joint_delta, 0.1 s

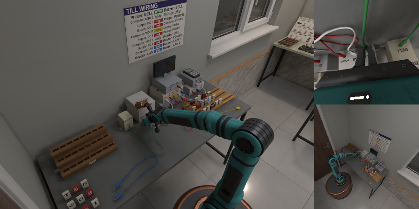R joints -21 -5 124 -8 20 11, 665 221 840, 63 19 -75, -29 96 0, 10. Camera -261 519 1807, 71 -29 -64, -38 -93 0

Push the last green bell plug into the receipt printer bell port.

R501507492501500499490
